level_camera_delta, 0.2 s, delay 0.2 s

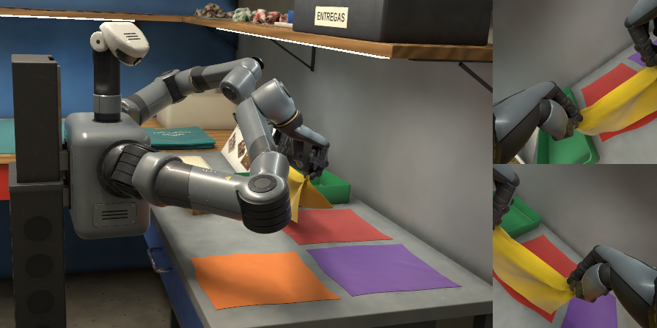R 169 385 1479, 4 100 0, 93 -4 36, 0, tips 16 44 121, 24 50 125, 6 51 122, -14 43 56. L 96 385 1652, 4 100 -1, -94 4 -35, 0, tips 14 -44 119, 23 -47 124, 6 -59 121, -14 -43 56. Base. Camera 549, 1 24 97, 100 -5 0

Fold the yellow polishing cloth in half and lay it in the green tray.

R527490549499479487500t505523488i498481491m500492495r500500500 L489490529498480490500t506484492i499515492m500504498r500500500 B500500500
